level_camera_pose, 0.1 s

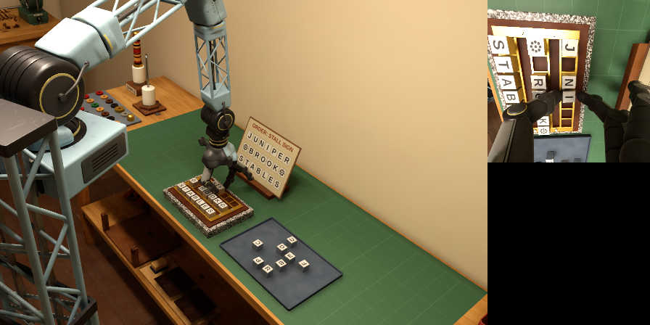R -27 1027 1378, 5 100 4, 78 -7 62, 27, tips 0 -24 174, 30 110 168, 0 26 178, -30 110 168. Camera 1094, 3 56 83, 100 -5 0
R493757594505600504578493562027t500500500i500500500m500500500r500500500

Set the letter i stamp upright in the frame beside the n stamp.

R493757594505600504578493562033t500493502
